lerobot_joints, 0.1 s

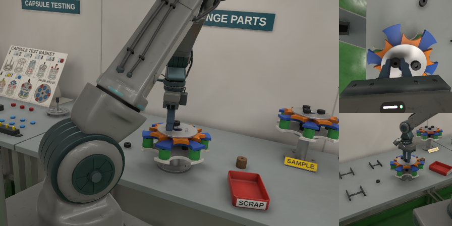R joints 25 33 49 107 -30 53 -77, 531 104 153, 1 1 -100, 91 41 1, 25. Torso joints 550. Base. Camera -243 -330 476, 83 47 -30, 52 -85 8
{"j1.pos": 24.7, "j2.pos": 33.2, "j3.pos": 48.7, "j4.pos": 106.7, "j5.pos": -30.0, "j6.pos": 53.4, "j7.pos": -76.8, "grip.pos": 23, "t1.pos": 550.1, "forward.pos": 0.0, "left.pos": 0.0, "turn_left.pos": 0.0}

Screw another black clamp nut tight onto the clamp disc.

{"j1.pos": 19.4, "j2.pos": 30.5, "j3.pos": 40.8, "j4.pos": 106.7, "j5.pos": -24.3, "j6.pos": 51.6, "j7.pos": -51.0, "grip.pos": 0, "t1.pos": 549.8, "forward.pos": 0.0, "left.pos": 0.0, "turn_left.pos": 0.0}
